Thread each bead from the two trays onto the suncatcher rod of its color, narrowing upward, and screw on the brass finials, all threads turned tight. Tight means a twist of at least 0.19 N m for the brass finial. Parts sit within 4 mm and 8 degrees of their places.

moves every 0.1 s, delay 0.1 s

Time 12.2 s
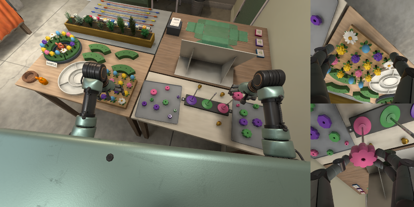C564 R611654336516595525415500553048t500467645i512534647m488531646e596616244 L436660341496599511406500467112t500565645i512436647m488436647e426626260

hold
R500499499501500500500
R500500499
R500503499
R500505499
R500506499
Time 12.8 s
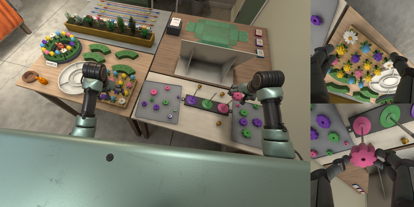C564 R611655336516595526415500553048t500467645i512534647m488531646e596616243 L436660341496599511406500467112t500565645i512436647m488436647e426626260

R499506499
hold
hold
R500499499
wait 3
R499507499
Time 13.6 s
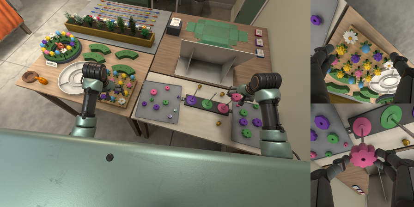C564 R611658336516595526415500553048t500467645i512534647m488531646e595617243 L436660341496599511406500467112t500565645i512436647m488436647e426626260

R499516499
R499523499
R500527499
R500530499
R499532499
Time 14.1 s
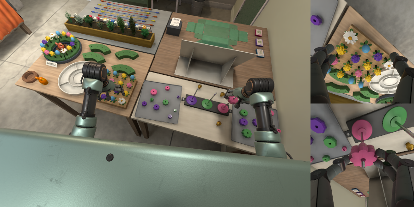C564 R611667336516595526415500553048t500467645i512534647m488531646e592618242 L436660341496599511406500467112t500565645i512436647m488436647e426626260

R499533499
R499531498
R500527499
R499524499
R499516499
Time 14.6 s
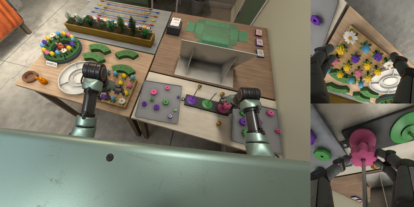C564 R611684336516595526415500553048t500467645i512534647m488531646e586621243 L436660341496599511406500467112t500565645i512436647m488436647e427626260

R500509499
R500504499
hold
hold
R499499499t500508499i500492499m500494499
R499500499t500503500i500497500m500498500
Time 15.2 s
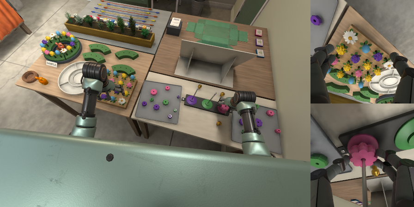C564 R611690336516595526415500553048t500467645i512534647m488531646e585621244 L436660341496599511406500467112t500565645i512436647m488436647e427626260

Rt500499500i500501500m500501500
R500499499t500498500i500502500m500502500
R500498499t500497500i500504500m500504500
R500496499t500496500i500504500m500505500
R498490496t500489500i500512500m500513500
R497484491500499500500t500489500i500509500
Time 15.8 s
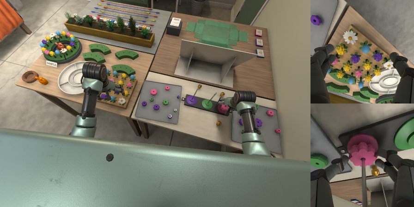C564 R611690336516595526415500553056t500463646i512537647m488535646e585621244 L436660341496599511406500467112t500565645i512436647m488436647e427626260

R499475482500497500500
R504468474500496500500
R516471467500493500500t500499500i500501500
R530478464500491500500
R542489467500489500500
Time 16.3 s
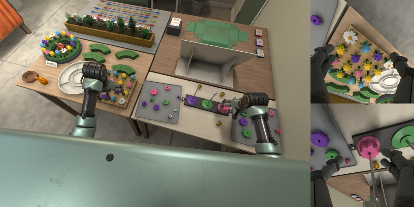C564 R613677326515595527412500547076t500453646i512546647m488546646e596617231 L436660341496599511406500467112t500565645i512436647m488436647e427626260

R550499472500488500500
R555507478500488500500
R555511485500488500500
R554515491500488500500
R549518496500490500500
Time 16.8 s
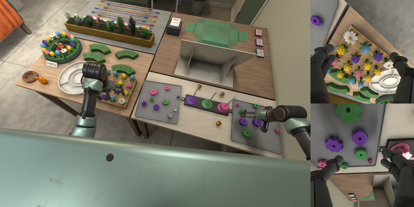C564 R639678312508595530404500527077t500452646i512546647m488546646e617598221 L436660342496599511406500467112t500565645i512436647m488436647e426626260

R540518498500492500500
R530517499500493499500
R519513498500495499500
R510509497
R504504497
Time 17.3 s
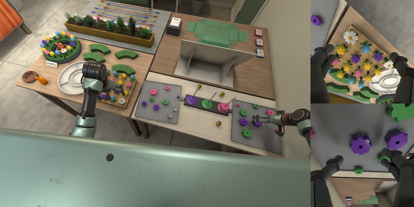C564 R659687311503595531401499513077t500452646i512546647m488546646e616601231 L436660342496599511406500467112t500565645i512436647m488436647e426626260

hold
hold
hold
R498508500t500505500i500495500m500495500
R497516500
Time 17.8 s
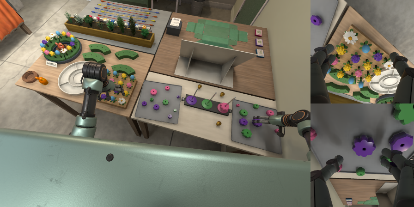C564 R660689311504595531401500513076t500453646i512546647m488546646e616601233 L436660342496599511406500467112t500565645i512436647m488436647e426626260

R497518500m500495500
R498515500t500504500i500495500m500495500
R499509500500500499500t500504500i500495500m500495500
R499503499t500505500i500495500m500495500
R499500499t500505500i500495500m500495500
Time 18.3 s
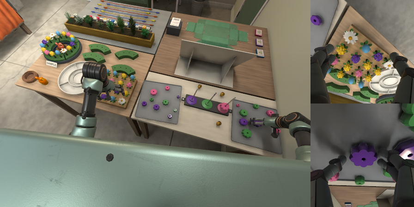C564 R660697311504595530401500513062t500460646i512538647m488538646e612605238 L436660342496599511406500467112t500565645i512436647m488436647e426626260

Rt500505500i500495500m500495500
Rt500505500i500495500m500495500
Rt500505500i500495500m500495500
Rt500500499i500499500m500495500
Rt500503499i500498499m500499500
R499498499t500508499i500495499m500496500
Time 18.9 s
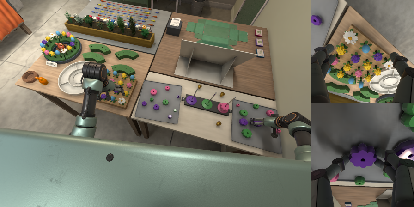C564 R660697311504595530401501513051t500465646i512534647m488532647e612605239 L436660342496599511406500467112t500565645i512436647m488436647e426626260

R499497499t500513498i500492499m500494499
R500492499i500491499m500492499
R498486499t500512498i500489498m500491498
R489477500m500490498
R478470501500499500500
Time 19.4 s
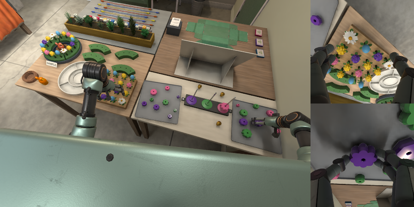C564 R659694311504595530401501513049t500467645i512533647m488532647e613604236 L436660341496599511406500467112t500565645i512436647m488436647e426626260

R466465503m500491498
R456462505500499500500
R451463508500498500500
R449465511500498501500
R448466514
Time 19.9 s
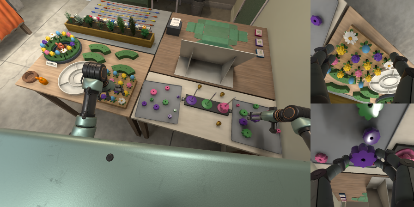C564 R641677314505595530401501511049t500467646i512533647m488531647e618598223 L436660342496599511406500467112t500565645i512436647m488436647e426626260

R447468515500499501500
R447470516
R447471518500498500500
R447474519
R446475521
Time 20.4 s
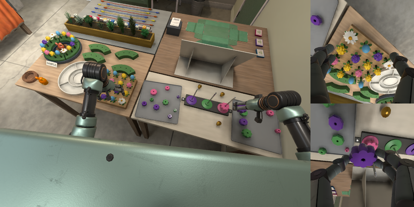C564 R614661322503595530400501509049t500467646i512533647m488531647e612604225 L436660342496599511406500467112t500565645i512436647m488436647e426626260

R446478523500499500500
R446480525500498500500
R447484526500498500500
R447487527
R448493528500499500500
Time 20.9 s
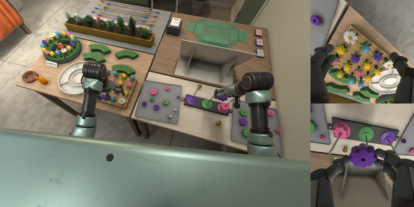C564 R586650335503595530400501506049t500467646i512533647m488531647e582622243 L436660342496599511406500467112t500565645i512436647m488436647e427626260

R453499528500499500500
R461505524
R470509519501499500500
R481510512
R490508507
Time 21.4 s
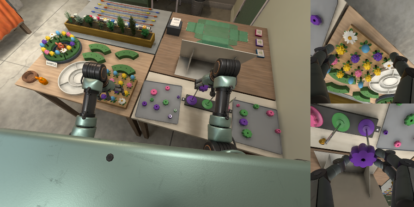C564 R564651349502595530400501505049t500467646i512533647m488531647e553623258 L436660341496599511406500467112t500565645i512436647m488436647e427626260

R496504502
hold
hold
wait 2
R501499499
R502499499
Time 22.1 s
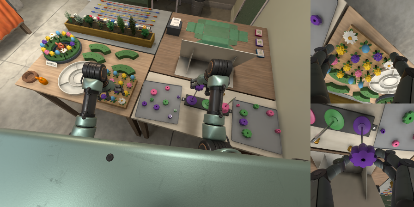C564 R560653352502595531400501504049t500467646i512533647m488531647e550623259 L436660341496599511406500467112t500565645i512436647m488436647e427626260

hold
hold
hold
R500501499
R500503499
R500505498
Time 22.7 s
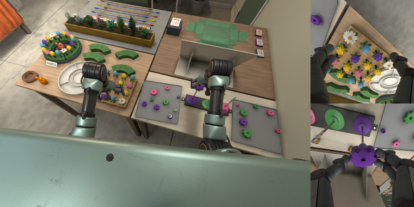C564 R561654352502595531400501504049t500467646i512533647m488531647e550623259 L436660341496599511406500467112t500565645i512436647m488436647e427626260

R500506498
R500506499
R500506499
R500504499
hold
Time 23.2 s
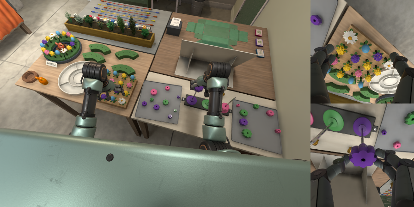C564 R561657352502595531400501504049t500467646i512533647m488531647e550623258 L436660341496599511406500467112t500565645i512436647m488436647e427626260

hold
hold
R501507498
R501516498
R500523499
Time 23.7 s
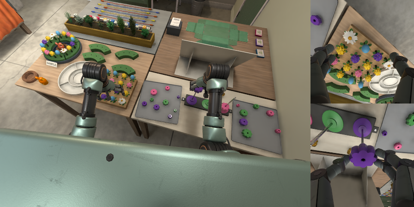C564 R561660352502595530400501504049t500467646i512533647m488531647e550623257 L436660341496599511406500467112t500565645i512436647m488436647e427626260

R500527499
R500530499
R500532499
R500533499
R500531499
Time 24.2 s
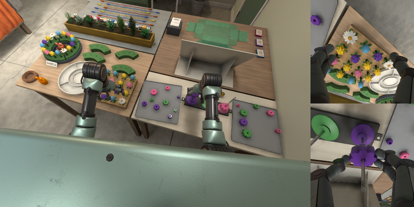C564 R561676352502595530400501504049t500467646i512533647m488531647e551624255 L436660341496599511406500467112t500565645i512436647m488436647e427626260

R500527499
R500523499
R500517499
R500510499
R501504498
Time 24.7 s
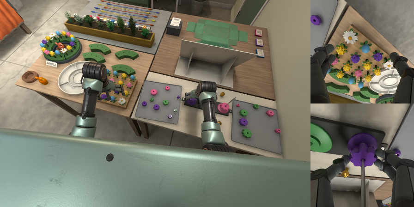C564 R561689352502595531400501504049t500467646i512533647m488531647e552624255 L436660341496599511406500467112t500565645i512436647m488436647e427626260

hold
R500499499
hold
Rt500509499i500492499m500493499
Rt500503500i500497500m500498500
R500500499t500499500i500501500m500501500
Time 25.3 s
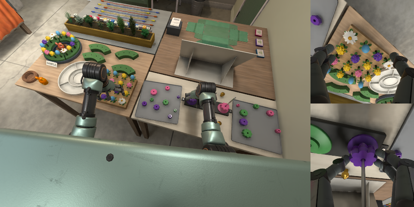C564 R561690352502595531400501504049t500466646i512533647m488531647e552624255 L436660341496599511406500467112t500565645i512436647m488436647e427626260

Rt500498500i500502500m500502500
Rt500497500i500504500m500503500
R500498499t500496500i500504500m500504500
R500495498t500492500i500508500m500509500
R501490494
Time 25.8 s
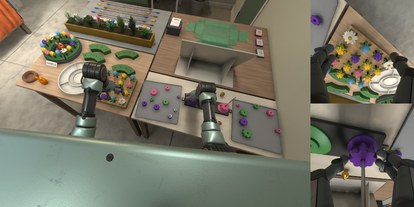C564 R561690352502595531400501504056t500463646i512537647m488535647e552624255 L436660341496599511406500467112t500565645i512436647m488436647e427626260

R503484488
R512476478
R523472469
R538478466
R550486466500501501500
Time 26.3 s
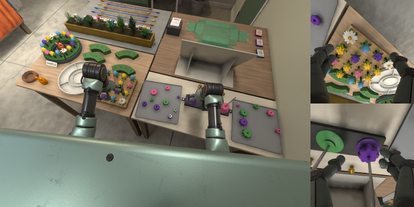C564 R566680343502595531400501504069t500456646i512543647m488542647e556626246 L436660341496599511406500467112t500565645i512436647m488436647e427626260

R557493470
R559498474
R561501475499501500500
R560503476
R561505478500501500500
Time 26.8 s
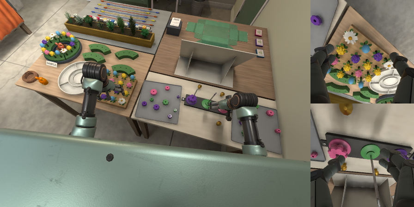C564 R594677328502595530400500506070t500456646i512543647m488542647e587622230 L436660342496599511406500467112t500565645i512436647m488436647e426626260

R561507479
R559510480
R556512481500501500500
R546514484
R536514486
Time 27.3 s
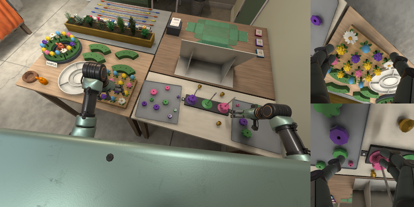C564 R626682317502595530400499507070t500456646i512543647m488542647e610606223 L436660342496599511406500467112t500565645i512436647m488436647e426626260

R523512490
R513509494
R505505497
hold
hold
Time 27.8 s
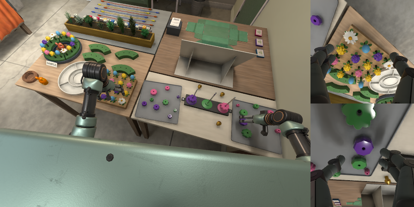C564 R638688312502595530400499507070t500456646i512543647m488542647e612604224 L436660342496599511406500467112t500565645i512436647m488436647e426626260

hold
hold
hold
R497498499
hold
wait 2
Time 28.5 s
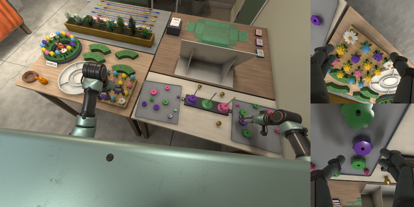C564 R638688312502595530400500507070t500456646i512543647m488542647e612604224 L436660342496599511406500467112t500565645i512436647m488436647e426626260

R499508499t500505500i500495500m500495500
R500517499
R499519499501501500500i500495500m500495500
R499515500t500505500i500495500m500495500
R500509499t500505500i500495500m500495500
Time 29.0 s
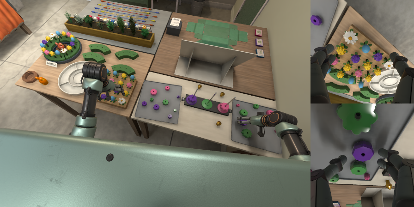C564 R638694312502595530400499508061t500460646i512539647m488538647e609608226 L436660342496599511406500467112t500565645i512436647m488436647e426626260

R500503499t500505500i500495500m500495500
Rt500505500i500495500m500495500
Rt500506500i500495500m500495500
Rt500506500i500494500m500495500
Rt500506500i500494500m500495500
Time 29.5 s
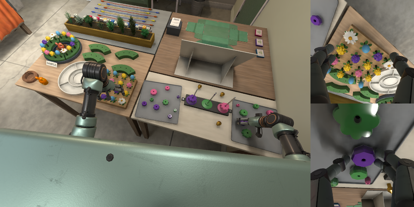C564 R638697312502595531400500508047t500468646i512532647m488531647e607609227 L436660342496599511406500467112t500565645i512436647m488436647e426626260

Rt500502500i500499500m500499500
Rt500506498i500496499m500497499
Rt500510497i500493498m500494498
R499498499t500513496i500490497m500491497
R499493499t500511497m500491498
R498486500t500512497i500490498
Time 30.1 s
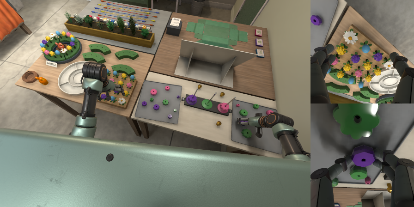C564 R638697312502595531400500508041t500471645i512530647m488529646e607609227 L436660342496599511406500467112t500565645i512436647m488436647e426626260

R489476502
R478468504
R467462508
R458458511500499500500
R452458515
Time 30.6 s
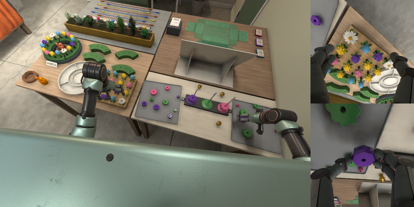C564 R630684315502595531400500508041t500471645i512530647m488529646e611605222 L436660342496599511406500467112t500565645i512436647m488436647e426626260

R451461517500499500500
R449462520
R450466521
R449468524500499500500
R448471525
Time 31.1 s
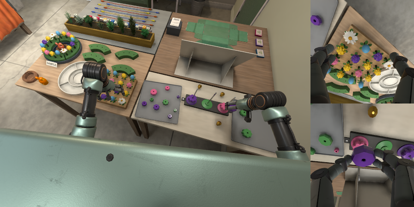C564 R604663325502595531400500507041t500471645i512530647m488529646e603613227 L436660342496599511406500467112t500565645i512436647m488436647e426626260

R448474527
R446477530500499501500
R447483532
R451490531499499500500
R458498528
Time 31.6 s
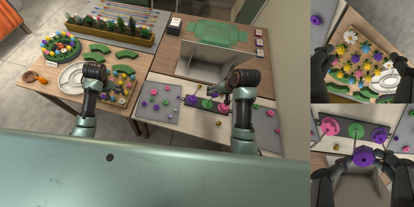C564 R577651340501595531400500505041t500471645i512530647m488529646e570625249 L436660341496599511406500467112t500565645i512436647m488436647e427626260

R467505522
R479508514501499500500
R488508507
R495505503
hold
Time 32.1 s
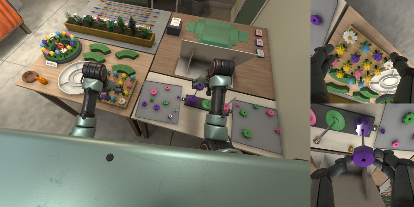C564 R561653351501595530400500504041t500471645i512530647m488529646e551623258 L436660341496599511406500467112t500565645i512436647m488436647e427626260

hold
hold
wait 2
R502499498
hold
hold
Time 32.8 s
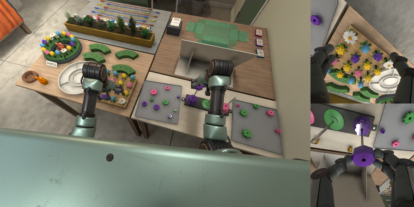C564 R561654352501595531400500504041t500471645i512530647m488529646e551623259 L436660341496599511406500467112t500565645i512436647m488436647e427626260

R501499499
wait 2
R500501499
R500502499
R500504499
R500506499
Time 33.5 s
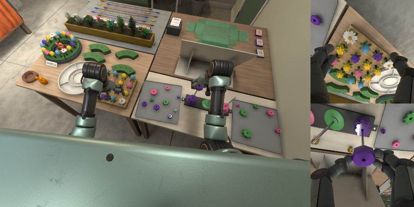C564 R561654352501595531400500504041t500471645i512530647m488529646e551623258 L436660341496599511406500467112t500565645i512436647m488436647e427626260

R500507499
R500506498
R500503498
R500501499
hold
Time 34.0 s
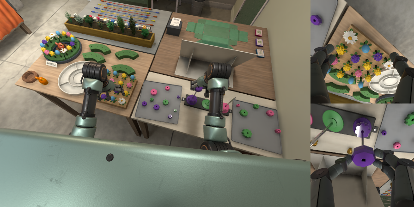C564 R561658352501595531400500504041t500471645i512530647m488529646e551623257 L436660341496599511406500467112t500565645i512436647m488436647e427626260

hold
R500508499
R500517499
R501524498
R501529498
